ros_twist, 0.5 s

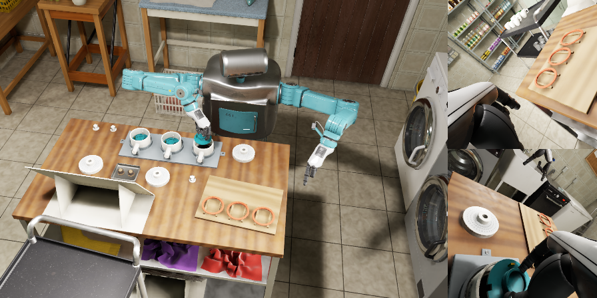R 452 -130 108, 0 0 -100, 65 76 0, 20, tips 15 22 124, 15 70 125, 6 44 63. L 641 348 153, 0 0 -100, -90 43 0, 71, tips 15 12 123, 15 -105 124, 7 -44 74. Base. Camera 1784 137 1418, -69 -9 -72, -15 99 2

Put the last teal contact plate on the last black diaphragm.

right_twist: {linear: {x: -0.001, y: 0.003, z: -0.022}, angular: {x: 0.00, y: 0.00, z: 0.00}}
right_gripper: {position: 0.005}
right_thumb: {thumb_x: 0.000, thumb_y: 0.000, thumb_z: 0.000}
right_index: {index_x: 0.000, index_y: 0.000, index_z: 0.000}
right_middle: {middle_x: 0.000, middle_y: 0.000, middle_z: 0.000}
left_twist: {linear: {x: 0.000, y: 0.000, z: 0.000}, angular: {x: 0.00, y: 0.00, z: 0.00}}
left_gripper: {position: 0.071}
left_thumb: {thumb_x: 0.000, thumb_y: 0.000, thumb_z: 0.000}
left_index: {index_x: 0.000, index_y: 0.000, index_z: 0.000}
left_middle: {middle_x: 0.000, middle_y: 0.000, middle_z: 0.000}
cmd_vel: {linear: {x: 0.000, y: -0.001}, angular: {z: -0.001}}
